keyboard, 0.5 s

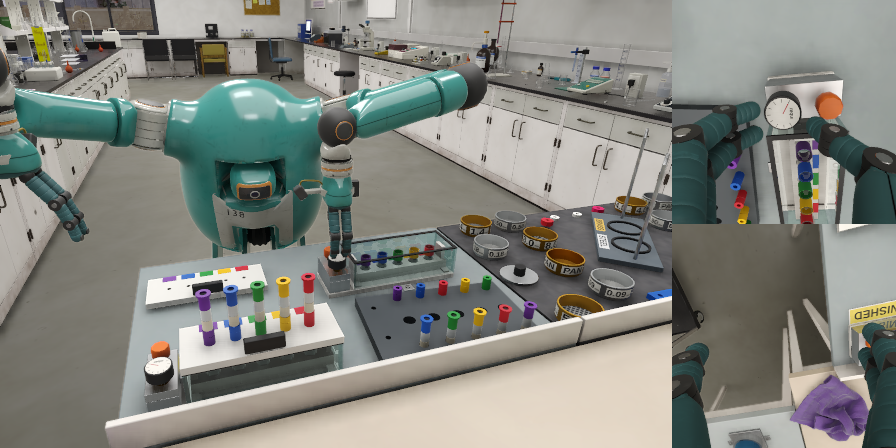R -456 290 603, 0 100 -1, 99 0 15, 126, tips 0 -75 146, 12 74 147, -12 74 147. L 4 416 814, 0 100 -3, -17 3 99, 38, tips 0 28 146, 12 -28 147, -12 -26 147. Camera 527, 0 41 91, 100 -1 0

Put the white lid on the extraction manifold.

L> a81 r10 w1 q1 j1 z69 thumb 0 30 0 index 0 -29 0 middle 0 -29 0
